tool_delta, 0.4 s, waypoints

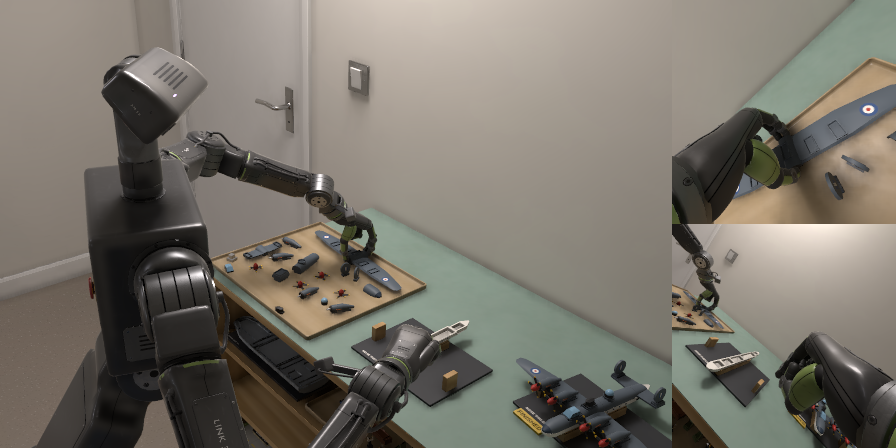R 143 810 1085, 29 76 58, 36 -65 67, 0, tips 21 44 80, 18 47 124, 6 44 74, -10 40 66, -22 38 59. L 64 941 1708, 0 100 0, -83 0 -56, 50, tips 15 -13 124, 24 -77 126, 6 -79 125, -10 -40 66, -21 -39 59. Base. Camera 969, 0 45 89, 100 -1 0

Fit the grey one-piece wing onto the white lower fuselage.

Rt500500500i500501501m500500501r500500500l500500500 L500500500500500500480t503461489i498518496m499519495r500500495l501499496 B500500500
